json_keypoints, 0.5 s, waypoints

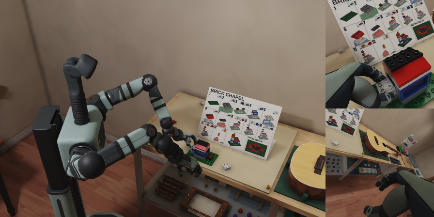R 513 -271 333, 0 0 -100, 100 8 -1, 45, tips 12 10 104, 19 68 105, 5 68 105, -8 34 55. L 581 201 52, 45 -27 -85, -52 -85 -1, 26, tips 14 -19 104, 20 -58 105, 6 -58 105, -9 -36 47. Base. Camera 426 -1229 1335, -1 81 -58, 100 -1 -2
{"right": {"points": [513.2, -270.9, 452.5, 480.2, -274.2, 332.7, 545.1, -268.7, 332.3], "thumb": [12.4, 10.4, 104.0], "index": [19.5, 68.1, 105.3], "middle": [4.9, 68.1, 105.2], "ring": [-8.4, 33.5, 54.9]}, "left": {"points": [526.6, 233.2, 153.8, 568.9, 181.5, 51.5, 593.0, 221.1, 52.0], "thumb": [14.1, -18.6, 104.0], "index": [20.5, -57.6, 105.2], "middle": [6.2, -57.6, 104.9], "ring": [-9.1, -36.0, 47.2]}, "base": [0.0, 0.0, 0.000]}

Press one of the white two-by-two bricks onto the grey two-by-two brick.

{"right": {"points": [513.8, -270.4, 452.8, 480.6, -273.7, 333.0, 545.6, -268.2, 332.6], "thumb": [12.4, 10.5, 104.0], "index": [19.4, 68.9, 105.3], "middle": [4.8, 68.8, 105.1], "ring": [-8.4, 33.5, 54.3]}, "left": {"points": [524.9, 235.0, 157.9, 565.6, 180.7, 55.5, 593.0, 225.8, 56.1], "thumb": [14.4, -14.3, 104.1], "index": [20.5, -62.3, 105.3], "middle": [6.4, -61.7, 104.9], "ring": [-9.1, -36.1, 47.2]}, "base": [0.3, 0.0, 0.000]}
